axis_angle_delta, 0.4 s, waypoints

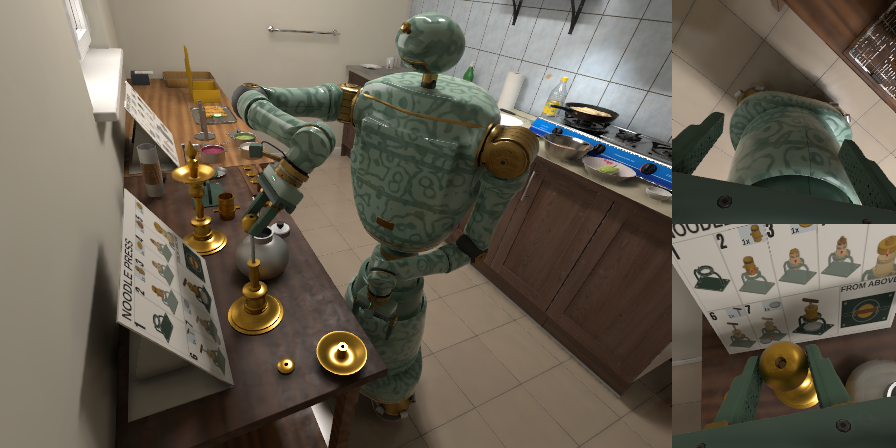R 561 -111 1077, 56 -27 -78, -43 -90 0, 42. L 274 80 653, 0 0 -100, 0 -100 0, 110. Base. Camera 959 369 1501, -69 -46 -56, -61 79 9

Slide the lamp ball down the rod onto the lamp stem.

right position: -0.1 -0.1 -5.2; rotation: -0.93 0.19 -0.32 0.2; gripper: 3.1
left position: 0.0 0.0 0.0
base: 0.0 0.0 0.0
